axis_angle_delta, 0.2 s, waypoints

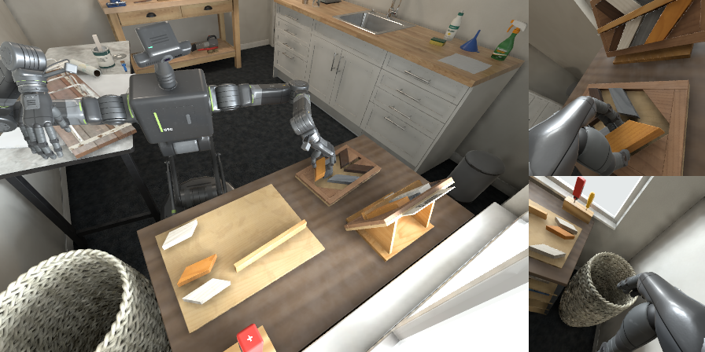R 327 -301 315, 0 0 -100, 100 0 0, 96, tips 15 -12 123, 21 106 124, 4 106 125, -13 107 122, -28 104 102. L 382 548 63, 0 0 -100, -39 -92 -1, 33, tips 14 -22 124, 24 -70 125, 6 -70 126, -10 -43 56, -22 -42 50. Base. Camera 1029 107 794, -65 20 -73, 26 96 3

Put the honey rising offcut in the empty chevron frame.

left position: 0.2 0.1 -1.5; rotation: 0.78 0.52 0.34 1.5; gripper: 1.9; thumb: 0.1 -1.7 -0.4; index: -0.1 0.9 -0.2; middle: -0.1 0.9 -0.4; ring: 0.0 0.0 0.0; little: 0.0 0.0 0.0
base: 0.1 0.0 0.0
